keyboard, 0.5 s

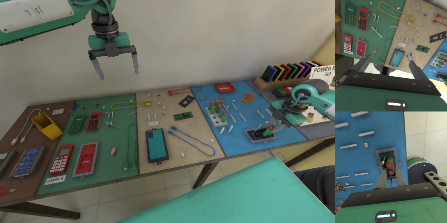R 479 477 349, -1 100 1, 20 1 -98, 25. L -173 239 415, 0 100 0, 94 0 33, 110. Base. Camera 558, 0 73 69, 100 0 0

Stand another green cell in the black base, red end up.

R> a44 r47 w28
